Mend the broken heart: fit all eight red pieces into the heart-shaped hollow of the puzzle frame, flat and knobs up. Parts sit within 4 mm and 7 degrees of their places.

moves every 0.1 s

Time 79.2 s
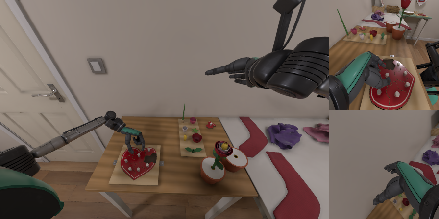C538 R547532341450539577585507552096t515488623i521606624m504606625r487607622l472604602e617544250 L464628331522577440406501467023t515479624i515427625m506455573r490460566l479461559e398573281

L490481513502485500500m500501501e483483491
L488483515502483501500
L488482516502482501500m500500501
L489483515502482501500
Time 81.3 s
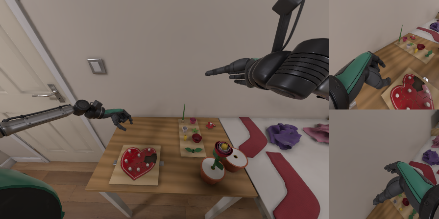C538 R547532341450539577585507552096t515488623i521606624m504606625r487607622l472604602e617544250 L451605352551583477458501409023t515479624i515427625m506456574r490460566l479461559e380546268

L501500500e500509497
Le501513497
L501499500e502516497
Le503522495
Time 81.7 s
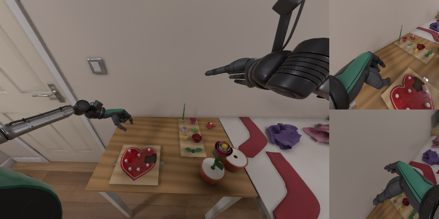C538 R547532341450539577585507552096t515488623i521606624m504606625r487607622l472604602e617544250 L451606352551583477458501409023t515479624i515427625m506456574r490460566l479461559e381551267

Le504526494
Le507530494
L501500500500501500500e510534494
Le513536494
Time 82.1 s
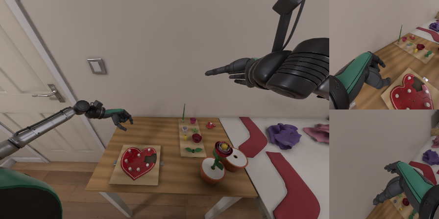C538 R547532341450539577585507552096t515488623i521606624m504606625r487607622l472604602e617544250 L451606352551583477457501410023t515479624i515427625m506456574r490460566l479461559e383564264

L501500499e516536495
Le512525497
hold
hold
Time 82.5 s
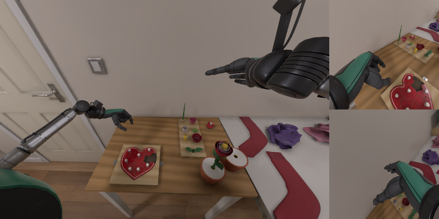C538 R547532341450539577585507552096t515488623i521606624m504606625r487607622l472604602e617544250 L451605352551583477457501410023t515479624i515427625m506456574r490460566l479461559e388574263

hold
L500500500
B500500499
B500500492
B500500477
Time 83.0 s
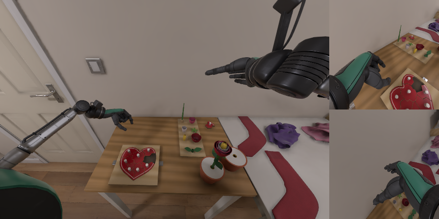C538 R547532341450539577585507552096t515488623i521606624m504606625r487607622l472604602e617544251 L451605352551583477457501410023t515479624i515427625m506456574r490460566l479461559e388574262

B500500461
B500500448
B500500438
B500500431
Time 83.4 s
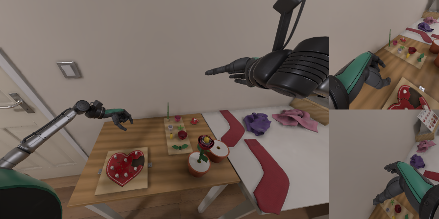C538 R547532341450539577585507552096t515488623i521606624m504606625r487607622l472604602e616544253 L451605352551583477457501410023t515479624i515427625m506456574r490460566l479461559e387574260

B500500429
B500500432
B500500438
B500500448
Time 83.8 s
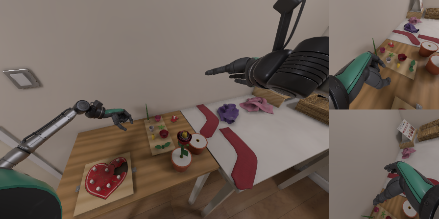C538 R547532341450539577585507552096t515488623i521606624m504606625r487607622l472604602e616544253 L451605352551583477457501410023t515479624i515427625m506456574r490460566l479461559e387574261

B500500461
B500500477
hold
hold
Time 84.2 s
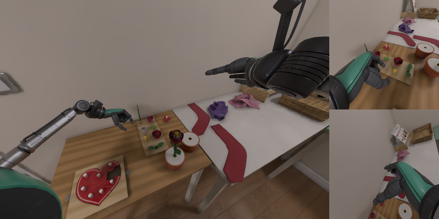C538 R547532341450539577585507552096t515488623i521606624m504606625r487607622l472604602e617544250 L451605352551583477457501410023t515479624i515427625m506456574r490460566l479461559e388574263

hold
hold
hold
L506503506500497500500
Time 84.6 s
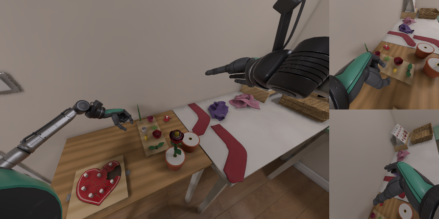C538 R547532341450539577585507552096t515488623i521606624m504606625r487607622l472604602e617544250 L451605353551583477458501409023t515479624i515427625m506456574r490460566l479461559e388574263

L513506513500493500500
L520510520500490501500
L526512526501487501500
L530514530501485501500
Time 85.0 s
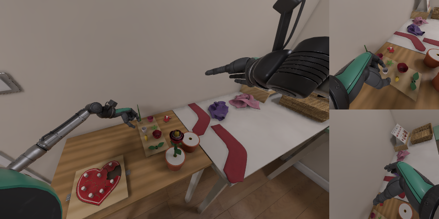C538 R547532341450539577585507552096t515488623i521606624m504606625r487607622l472604602e617544250 L461610362554583485472501404023t515479624i515427625m506456574r490460566l479461559e392577268

L532516532501484501500
L533516533501484502500
L534515533501483502500
L535515533501483501500
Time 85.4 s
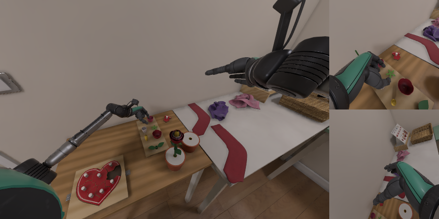C538 R547532341450539577585507552096t515488623i521606624m504606625r487607622l472604602e617544250 L475616377554584498496500400023t515479624i515427625m506456574r490460566l479461559e405584277

L535516533501483501500
L534516533500483502500
L533516533500483502500
L534516533501483501500
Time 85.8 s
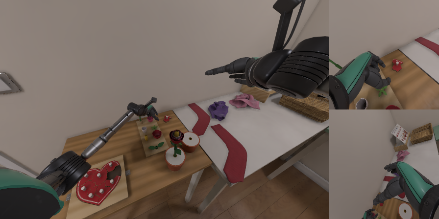C538 R547532341450539577585507552096t515488623i521606624m504606625r487607622l472604602e617544250 L489623392552585510519500402023t515479624i515427625m506456574r490460566l479461559e424590287

L534515532501483501500
L530514529500485502500
L525513523500487502500
L516513515501491501500
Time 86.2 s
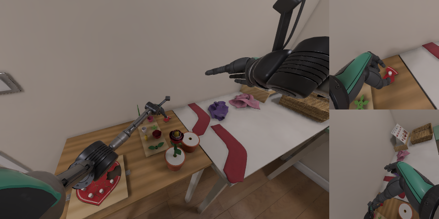C538 R547532341450539577585507552096t515488623i521606624m504606625r487607622l472604602e617544250 L501629403548585520538500408023t515479624i515427625m506456574r490460566l479461559e445587294

L508512508501495500500
L502508503
hold
L500500500500499501500
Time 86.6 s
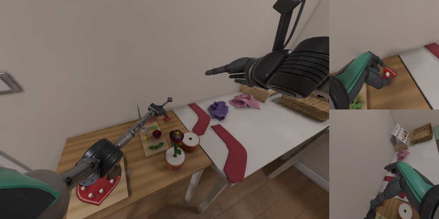C538 R547532341450539577585507552096t515488623i521606624m504606625r487607622l472604602e617544250 L503632405547585522541501409023t515479624i515427625m506456574r490460566l479461559e450586296

hold
hold
L502501501t500498500i500502500
L504503501499499499500t500496500i500504500
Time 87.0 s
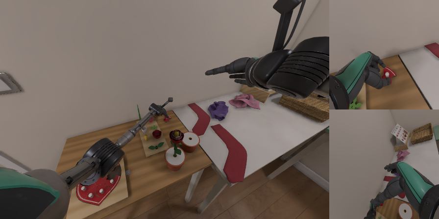C538 R547532341450539577585507552096t515488623i521606624m504606625r487607622l472604602e617544250 L503632405547586522542501409021t515478624i515428625m506456574r490460566l479461559e451585296

L503506501t500496500i500504500
L501508500t500496500i500504500
L500508500t500497500i500504500
L500506500t500497500i500504500
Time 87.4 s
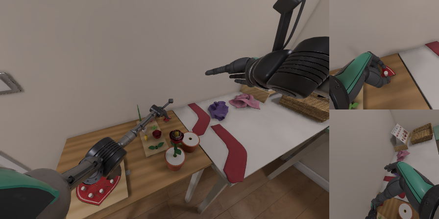C538 R547532341450539577585507552096t515488623i521606624m504606625r487607622l472604602e617544250 L504635406547585522542499409014t515474624i516433625m506456574r490460566l479461559e453585296

Lt500497500i500505500
L500500500t500497500i500505500
Lt500496500i500505500
Lt500496500i500505500
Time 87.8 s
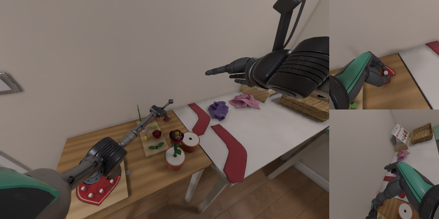C538 R547532341450539577585507552096t515488623i521606624m504606625r487607622l472604602e617544250 L504636406547585522542500409008t515470624i516438625m506456574r490460566l479461559e453585297

Li500505500
Lt500496500i501505500
Li501506500
Lt500497499i501504499m500500499
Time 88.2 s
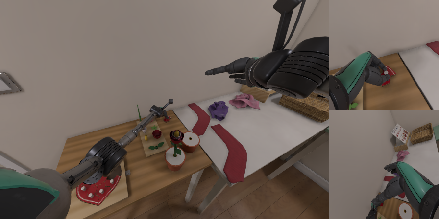C538 R547532341450539577585507552096t515488623i521606624m504606625r487607622l472604602e617544250 L504636406547585522542500409004t515468625i516442626m506456574r490460566l479461559e453585297

Lt500495498i501506497m500500497r500500497l500499498
Li500505497l501500497
L500498500t501492498i501507498m500500497r500500497l501500497
L500491499m500500497r500500497l500500498
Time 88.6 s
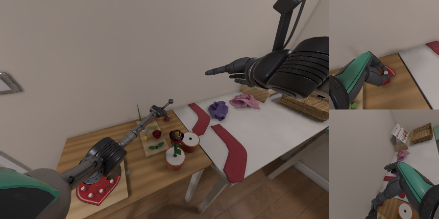C538 R547532341450539577585507552096t515488623i521606624m504606625r487607622l472604602e617544250 L504635406547585522542500409003t515467624i516443626m506456571r490460563l479461556e453585296

L499483499
L496476494500501500500m500500497r500499498l500499498
L491471487500502500500
L484469477500504500500e465513487
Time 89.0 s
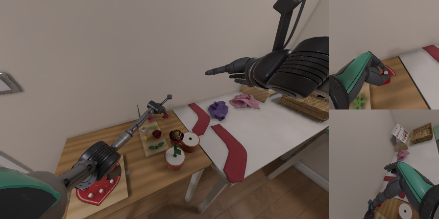C538 R547532341450539577585507552096t515488623i521606624m504606625r487607622l472604602e617544250 L501624402548585521541500409003t515467624i516443626m506456568r490459560l479460554e447587294

L478471467500505500500m500500498r499499498e456514482
L473482459500506500500
L470493455499507500500
L469499454499508500500
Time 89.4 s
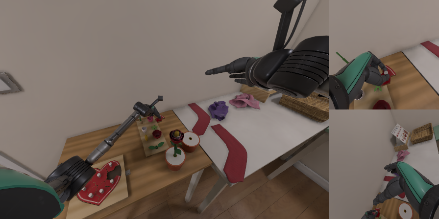C538 R547531340450539577585507552096t515488623i521606624m504606625r487607622l472604602e617544250 L489618384549586517533501406003t515467624i516443626m506456566r490458559l479460554e428593284

L469500454499508499500
L469500454499507499500
L469500454500507500500
L469501454500508500500e452483462
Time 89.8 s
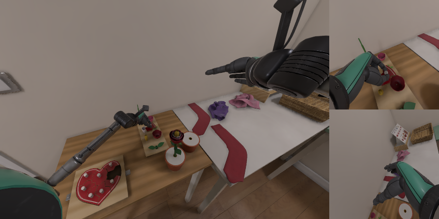C538 R547531340450539577585507552096t515488623i521606624m504606625r487607622l472604602e617544250 L476618364550586513523501403003t515467624i516443626m506456566r490458559l479460554e409593268

L469501454499508499500
L469500454499507499500
L469500453499507500500
L469501453499507500500
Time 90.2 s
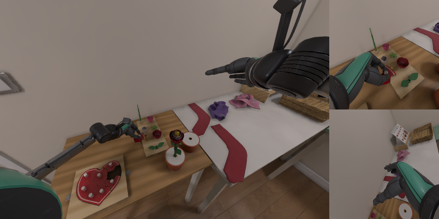C538 R547532341450539577585507552096t515488623i521606624m504606625r487607622l472604602e617544250 L463618344551586507513501401003t515467624i516443626m506456566r490458559l479460554e390582251

L470502454500507500500
L470504455500508500500
L470506455499507500500e492476447
L469507455499507500500e503485442
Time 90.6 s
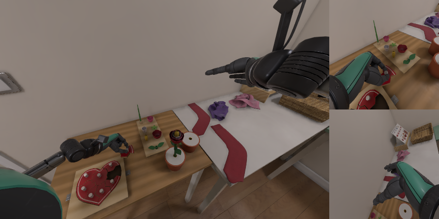C538 R547532341450539577585507552096t515488623i521606624m504606625r487607622l472604602e617544250 L452620327551586502504501400003t515467624i516443626m506456566r490458559l479460554e382569230

L468507455500507500500e514492439
L471507460500506500500e519497446
L476507467500504500500e521500457
L484510478499503500500e520508472
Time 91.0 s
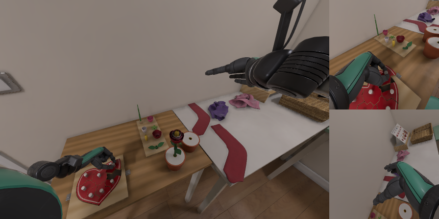C538 R547532341450539577585507552096t515488623i521606624m504606625r487607622l472604602e617544251 L439623309551586498495501400003t515467624i516443626m506456566r490458559l479460554e389567208

L492512489e517513485
L497509496500501499500e510510495
L499503499
Lt502493499
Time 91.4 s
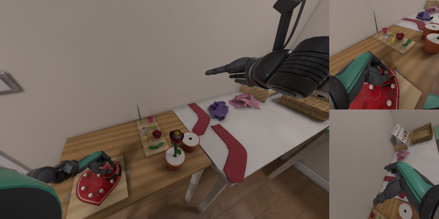C538 R547532341450539577585507552096t515488623i521606624m504606625r487607622l472604602e617544250 L438626307552586497493501400003t515467624i516443626m506456566r490458559l479460554e394571203

hold
L500500500
L500502501500498501500e505505497
L500505502501496502500e511510494
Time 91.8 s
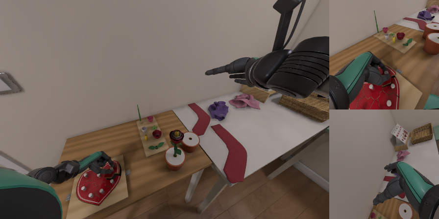C538 R547532341450539577585507552096t515488623i521606624m504606625r487607622l472604602e617544250 L438627308551586498495501400003t516467625i516443626m506456566r490458559l479460554e395572203

L501508501e512512495
L501511500e510511497
L500510500e509510498
L500508500e509510499
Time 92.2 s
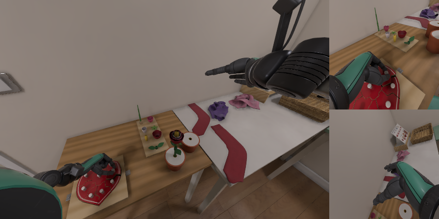C538 R547532341450539577585507552096t515488623i521606624m504606625r487607622l472604602e617544250 L438631308550587500497502400003t517467625i516443626m506456566r490458559l479460554e400577202

L500506500e509509497
L500504500e508508498
L500502500
L500503499
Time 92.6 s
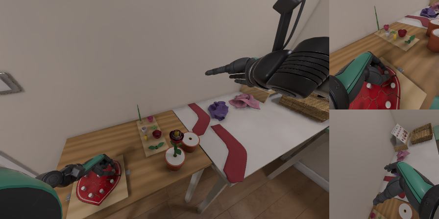C538 R547532341450539577585507552096t515488623i521606624m504606625r487607622l472604602e617544250 L438633308550587500497502400003t517467625i516442626m506456566r490458559l479460554e403580201

hold
hold
hold
L499500502500504500500
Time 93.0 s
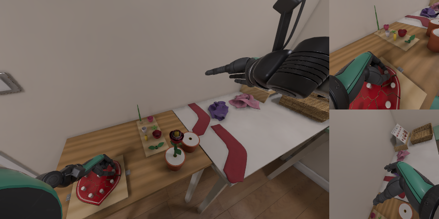C538 R547532341450539577585507552096t515488623i521606624m504606625r487607622l472604602e617544250 L438633308550586500496502400003t517467625i516442626m506456566r490458559l479460554e403580201

L499499503500508500500
L499500503
hold
L500502500
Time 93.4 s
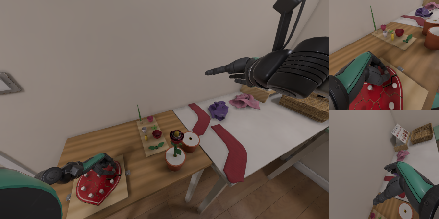C538 R547532341450539577585507552096t515488623i521606624m504606625r487607622l472604602e617544250 L438633309550587496490502401003t517467625i516442626m506456566r490458559l479460554e400579204

L500504499t499493498
L500504499
L500503499
L500502499
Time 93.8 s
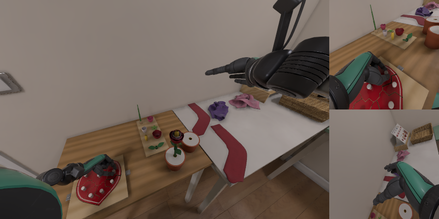C538 R547532341450539577585507552096t515488623i521606624m504606625r487607622l472604602e617544250 L438635308550586497490502401003t516467625i516443626m506456566r490458559l479460554e400580204

L500502498
L500502498500501500500
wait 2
Lt500495499i500506499
Lt500498500i500502500
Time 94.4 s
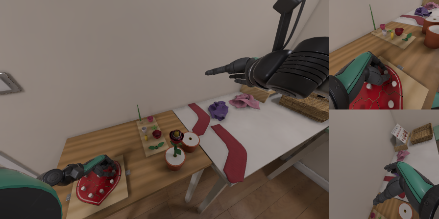C538 R547532341450539577585507552096t515488623i521606624m504606625r487607622l472604602e617544250 L438635308550586496489502401003t516467625i516442626m506456566r490458559l479460554e400579204

L500502500t500501500i500500499
Lt500502500i500499499
Lt500502500i500498500
Lt500502500i500497500
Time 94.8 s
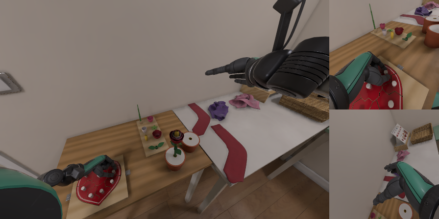C538 R547532341450539577585507552096t515488623i521606624m504606625r487607622l472604602e617544250 L438636308550586496489502401006t516469625i516440626m506456566r490458559l479460554e400580204

Lt500505500i500493500m500500501r500500501l500500501
Lt499505500i499493500m500499503r500502503l500500502
Lt499503500i499495500m500499504r500502503
Lm500499504r500502503l500500502
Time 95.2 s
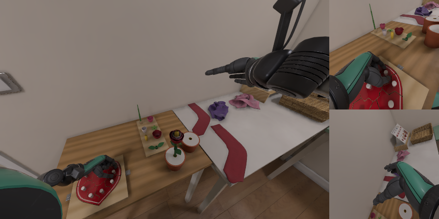C538 R547532341450539577585507552096t515488623i521606624m504606625r487607622l472604602e617544250 L438636308550586496489502401014t516474625i515433626m507455569r490460562l478460555e400580204

Lm500500502r500500502
L500496499m500500502r500500502l500500502
L500490499r500500502
L498484503500498499500m500500502r500500502l500500502
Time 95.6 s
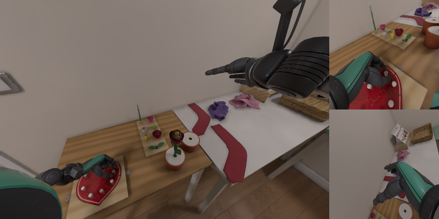C538 R547532341450539577585507552096t515488623i521606624m504606625r487607622l472604602e617544250 L438633308550586496489502401015t515474625i515433626m507455572r490461565l478460558e400579203

L494481509500496498500
L488481517500493497500r500499501l501500501
L483484525499489495500m500501501l501501501
L479487530499487494500t500499499
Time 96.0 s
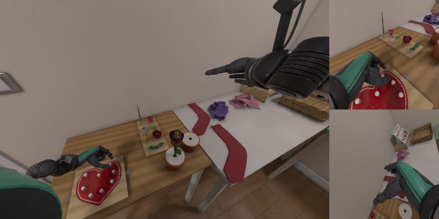C538 R547532341450539577585507552096t515488623i521606624m504606625r487607622l472604602e617544250 L432626316555583502502501400014t515474625i515433626m507456573r490460566l479460559e399580206

L478488532500486494500
L478488531501486494500m500500501
L478487531501486494500
L480488528501487495500
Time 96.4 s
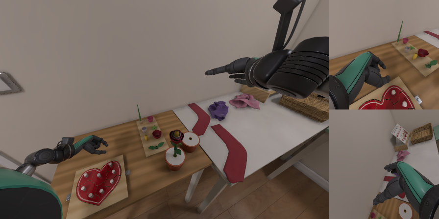C538 R547532341450539577585507552096t515488623i521606624m504606625r487607622l472604602e617544250 L423620330561578514522501402013t515473624i515433626m507456574r490460566l479461560e398585214

L483490525501489495500
L486493519501491496500
L490494513501493498500
L494496508501496499500
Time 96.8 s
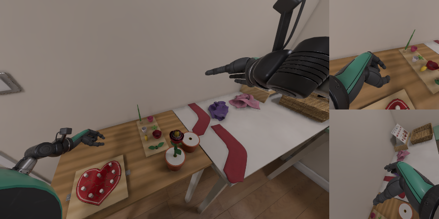C538 R547532341450539577585507552096t515488623i521606624m504606625r487607622l472604602e617544250 L418617337563575522533500406013t515473624i515433626m507456574r490460566l479461560e398587219

hold
hold
hold
hold
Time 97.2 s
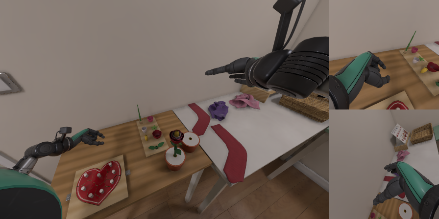C538 R547532341450539577585507552096t515488623i521606624m504606625r487607622l472604602e617544250 L417617338563574523534501406013t515473624i515433626m507456574r490460566l479461560e398587219

hold
hold
hold
hold
